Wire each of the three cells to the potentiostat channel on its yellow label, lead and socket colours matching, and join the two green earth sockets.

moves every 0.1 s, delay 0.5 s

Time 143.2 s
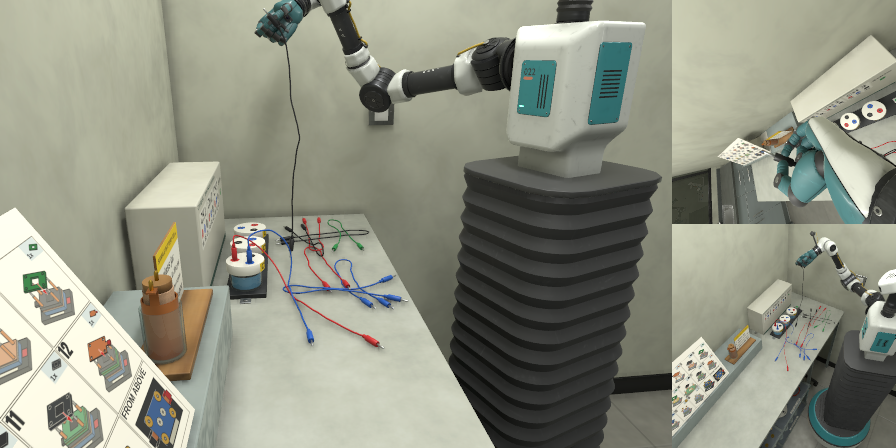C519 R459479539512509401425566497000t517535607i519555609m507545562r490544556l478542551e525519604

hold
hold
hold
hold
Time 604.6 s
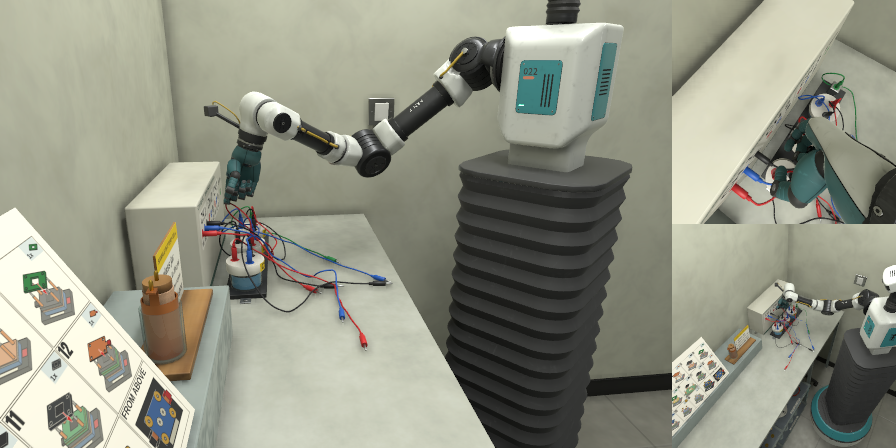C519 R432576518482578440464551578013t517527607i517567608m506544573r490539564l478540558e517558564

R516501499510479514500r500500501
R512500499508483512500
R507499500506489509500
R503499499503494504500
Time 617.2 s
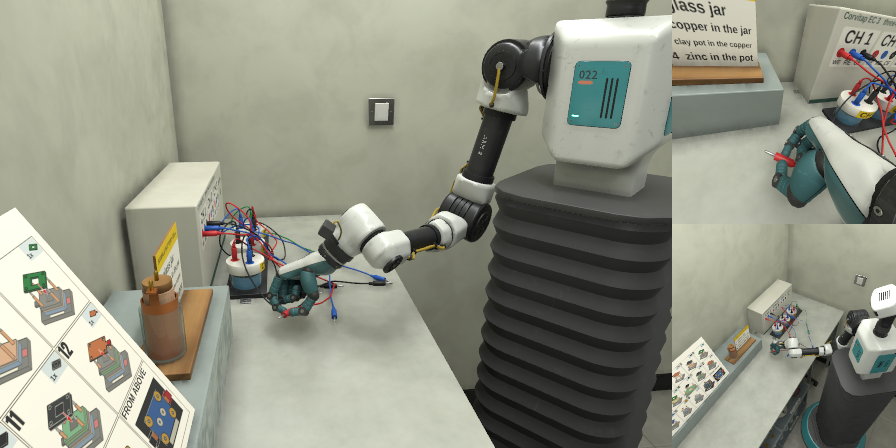C519 R470614454479588457410500545001t520535606i520555608m506545562r490543556l478542551e566583512

R500469503496503499500
R498458509494506498500
R493456522493511496500t502512494i501487492
R489462535494515494500t502511495i500488493
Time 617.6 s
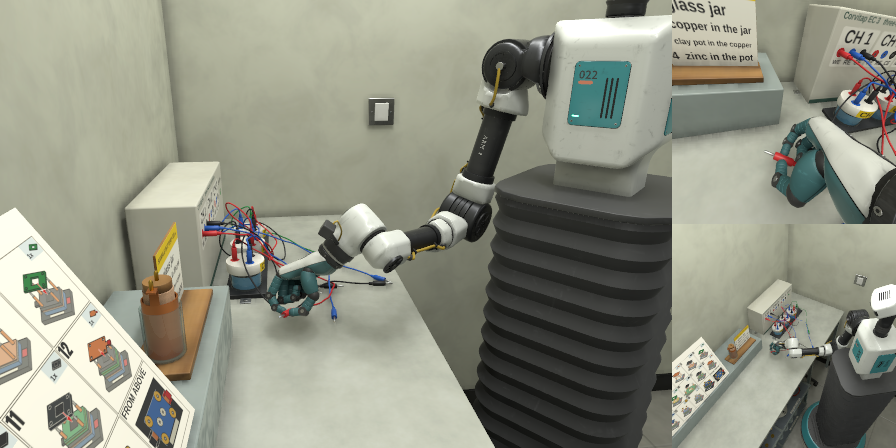C519 R470614454479588457410500545000t520535606i521555608m506545562r490543556l478542551e566583512

R485470544497517494500i501489493
R483475548500517494500t502514493i503488492
R483481548503517494500t501513493
R482484549505517495500t501511495i502489493
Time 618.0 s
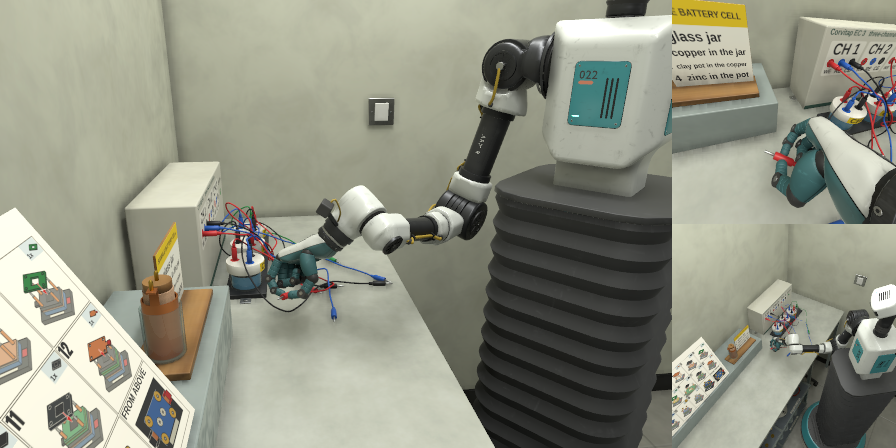C519 R469603456478586454413504548000t520535606i521555608m506545562r490543556l478542551e563582515

R481486549506518495500t501513493i503487491
R481488549506519495500i503488492
R480490549505520496500t501512494
R478491550503521497500i503489493
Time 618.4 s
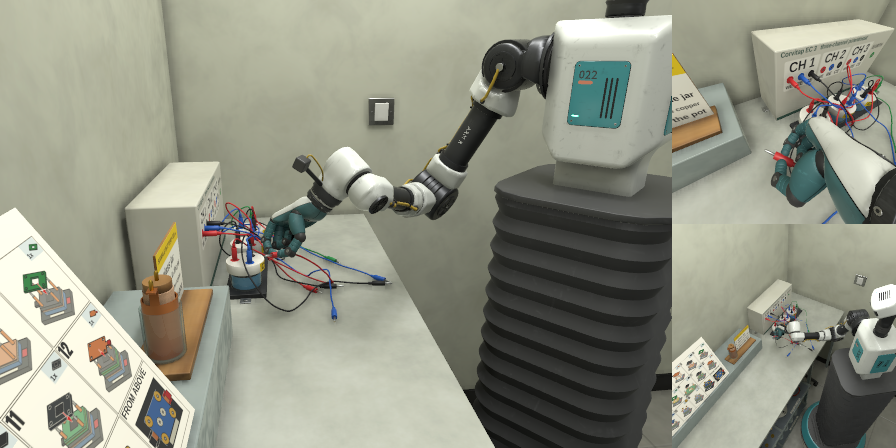C519 R463591473474585455427513567000t521535606i519555608m506545562r490543556l478542551e549573532

R474494550499522497500t500511495
R472498545494521498500t501512494i503488492
R469505535487519500500t501514492i503486490
R468510524482516503500t501517491i504484489
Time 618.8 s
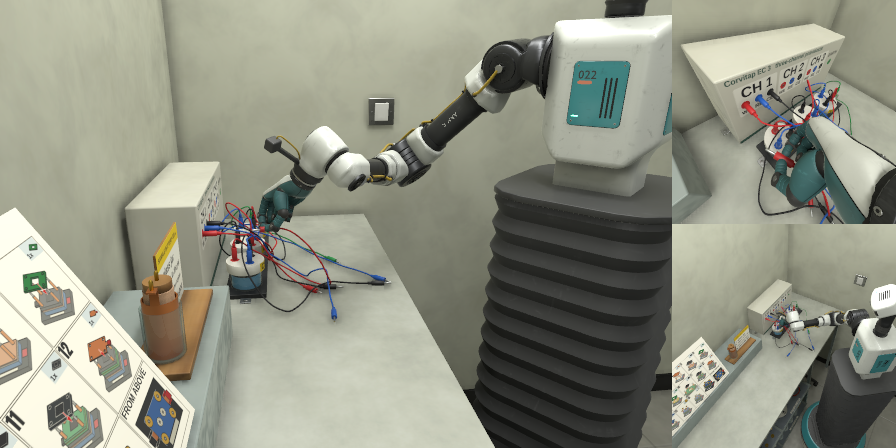C519 R454585497470591470451513586000t521535606i519555608m506545562r490543556l478542551e533552550

R475510512485510503500t501519489i504482487
R484507503492505502500t501522486i505479485
R491504498497502501500t501524483i505477482
R495502497499500501500t501521487i505480486
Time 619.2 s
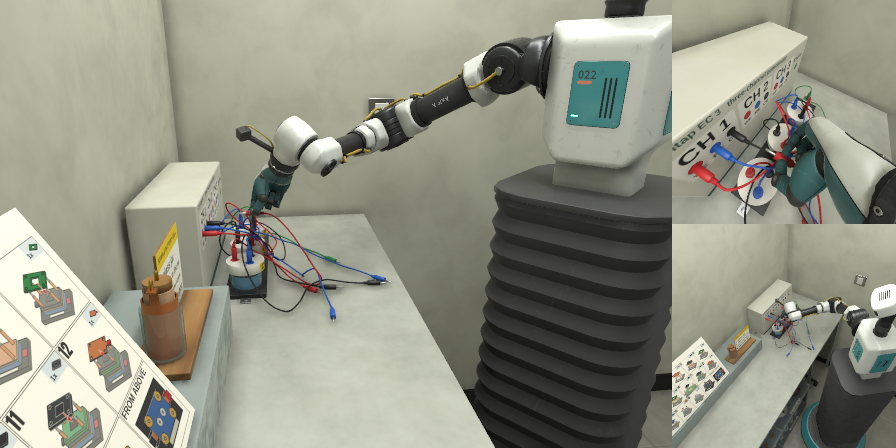C519 R444584516466591476476516596000t520535606i519555608m506545562r490543556l478542551e527537557

Rt500517490i504483489m500500499r500501498l500501499
Rt500513493i503487492
Rr500500499
hold
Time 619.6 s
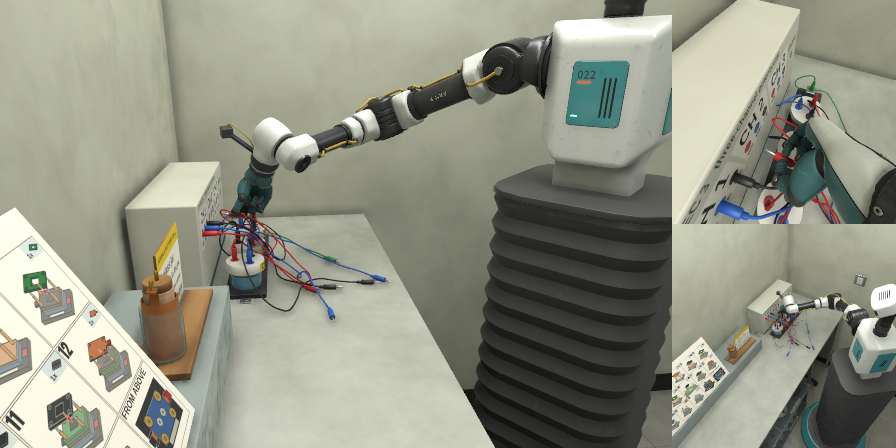C519 R433588522459584465491535593000t520535606i519555608m506545562r490543556l478542551e525534556

hold
hold
hold
hold
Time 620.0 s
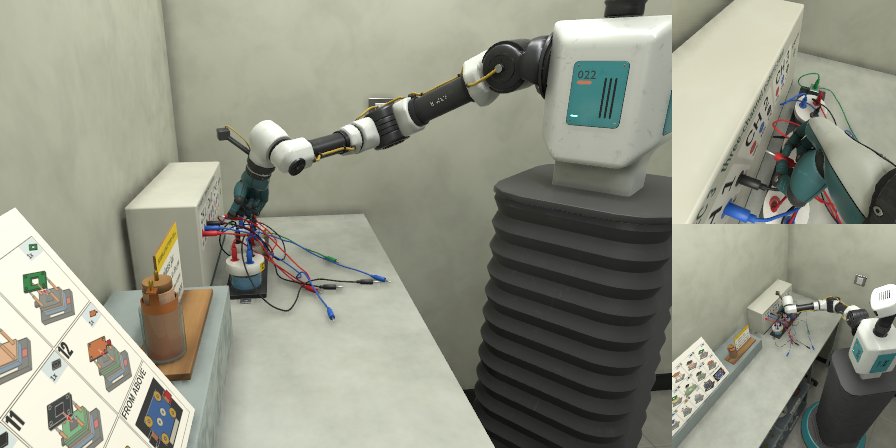C519 R431589522458583464491536593000t519535606i519555609m506545562r490544555l478542550e526538554

hold
R499497500501499498500
R497497500501497496500
R496497499501496495500
R497498499501495494500
R497497500501496494500
R497498500501496495500
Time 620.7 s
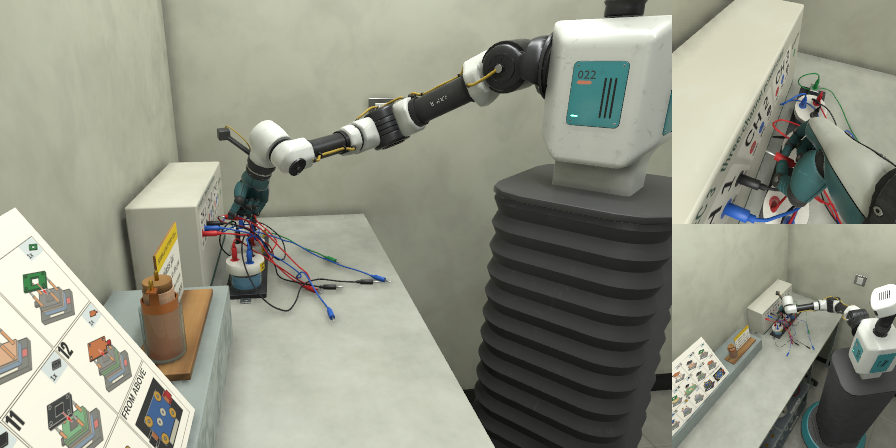C519 R431589522458583464491536593000t519535606i519555609m506545561r490544555l478543550e526538554

R497498499501497497500
R497498499500498498500
R497498499
R496498499500500500500
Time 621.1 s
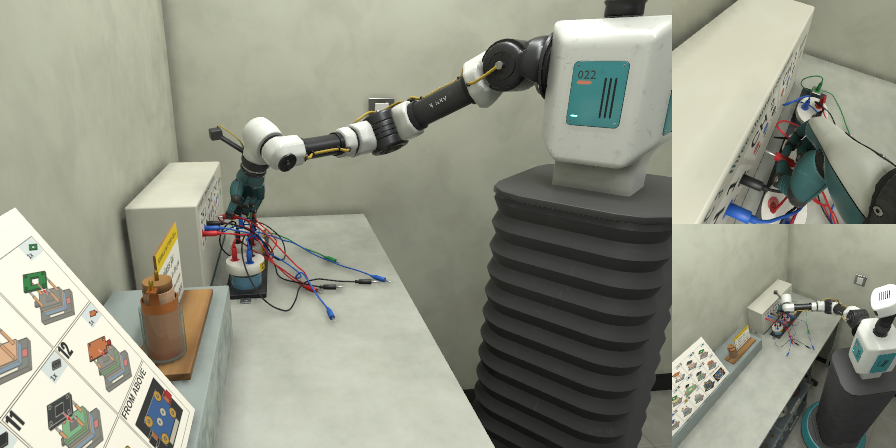C519 R430589522466587463488535593000t519535606i519555609m506545561r490544555l478543550e524541550

R496498499
R496498499
hold
hold
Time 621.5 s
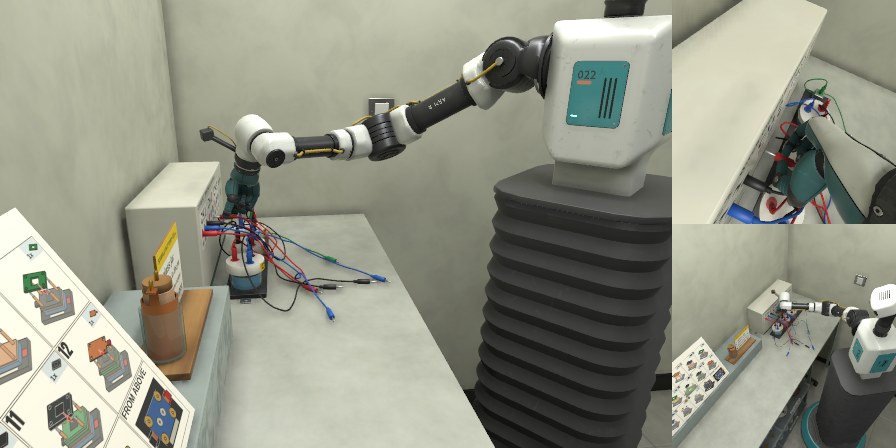C519 R428589522473589462486535593000t519535606i519555609m507545561r490544555l478543550e522543545

hold
hold
R500498499
R498498499
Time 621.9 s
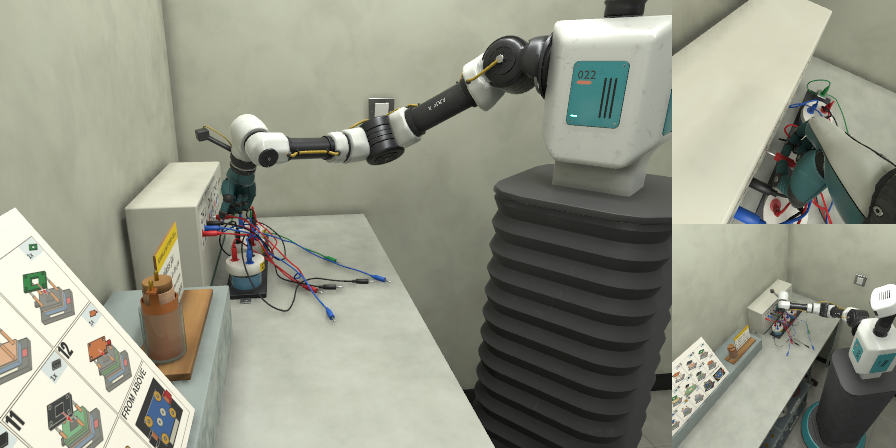C519 R426589521473589462486535593000t519535606i519555609m506545561r490544555l478543550e521545541

R496498498
R495498498t501515492i503485491m500500501r500500501l500499501
R494497498t502519489i504482488
R493497497t503521487i505480485
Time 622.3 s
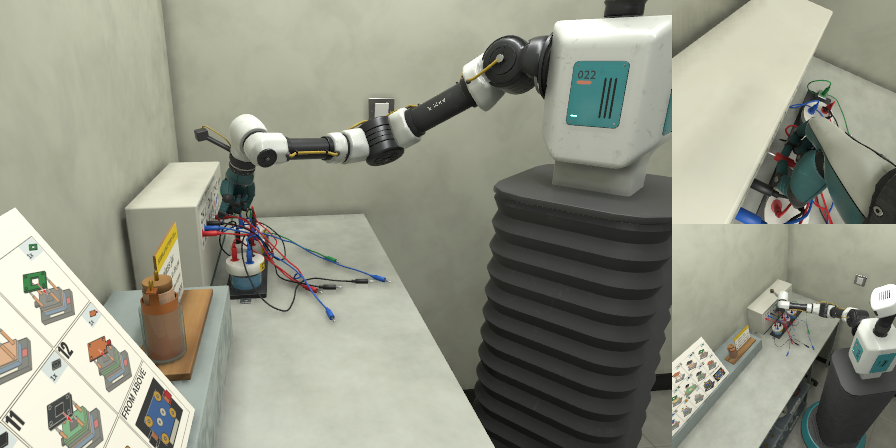C519 R426589521473589462486535593000t519535606i519555609m506545561r490544555l478543550e521545541

R494498496t503523485i505478483
R495497496t504525483i506476481
R494497496l501500500
R493497496
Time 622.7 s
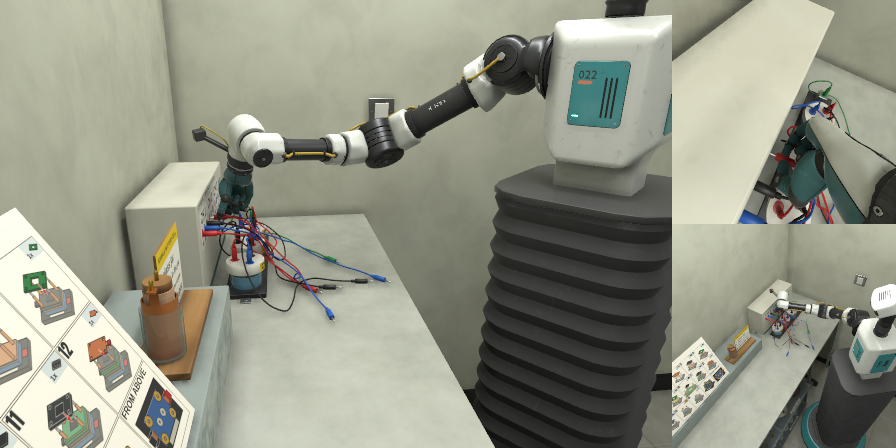C519 R424588522473589463486535593000t517536606i519555609m506545562r490543556l478542550e520546537

R492496495
R491496494
R490496494
R490496494
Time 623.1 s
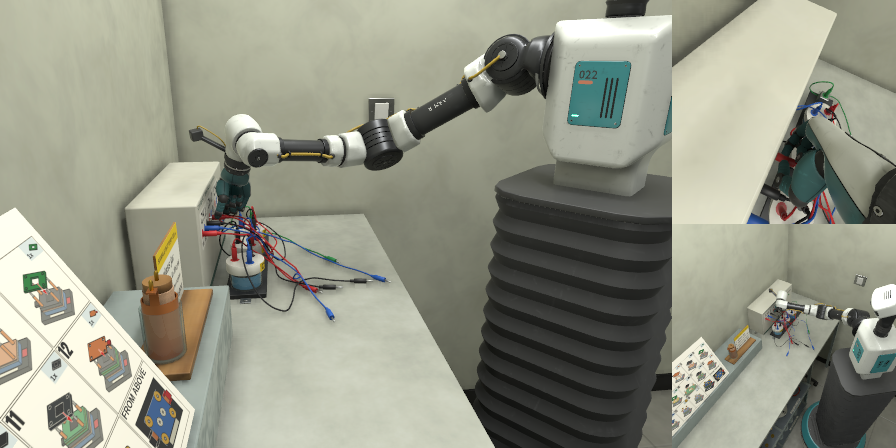C519 R423589521473589463487535593000t516536606i518556609m506545562r490544556l478542551e519546535

R490496493
R500499498500499500500
R502499498
hold
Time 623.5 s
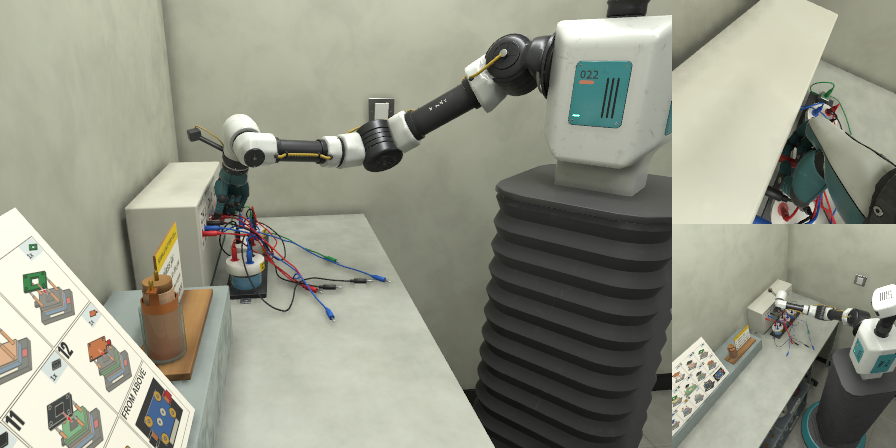C519 R422588521473589463488535593000t513537606i518556609m506545562r490544556l478542551e518546531

R501498497
hold
hold
R502497497500499501500t506523485i505477482m500500501r500499500l500500501
